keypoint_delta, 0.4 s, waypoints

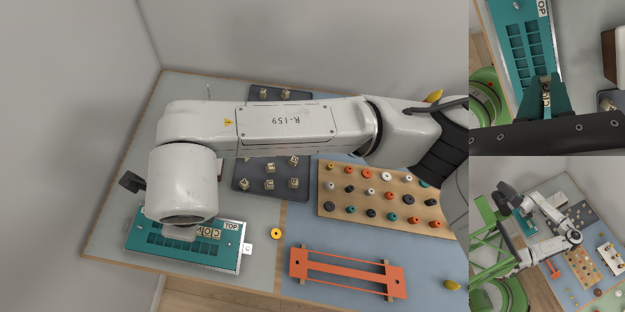R -94 452 81, -17 99 3, 17 0 99, 15. Base. Head 11 64. Camera 1350, 0 90 43, 100 0 0

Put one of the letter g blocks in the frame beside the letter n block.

R491541488501500506499500492 B500500500 E501500
